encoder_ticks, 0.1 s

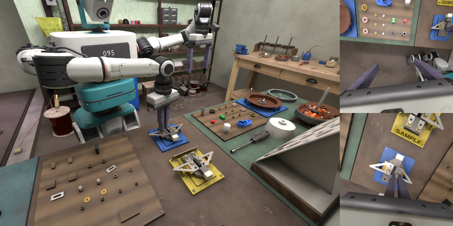R joints 96 0 -96 83 -83 85 -101, 421 69 43, 0 -1 -100, 5 -100 1, 10. L joints 146 82 -113 116 -69 115 -143, 315 400 219, 0 0 -100, 0 -100 0, 128. Torso joints 333. Base. Camera 832 -282 444, -62 59 -52, 68 74 2
3141,2050,951,2989,1099,3013,900,10,3705,2986,761,3365,1267,3362,418,128,333,0,0,2048

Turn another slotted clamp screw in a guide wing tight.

3146,2045,945,2987,1104,3004,1168,7,3705,2986,761,3365,1267,3362,418,128,333,0,0,2048
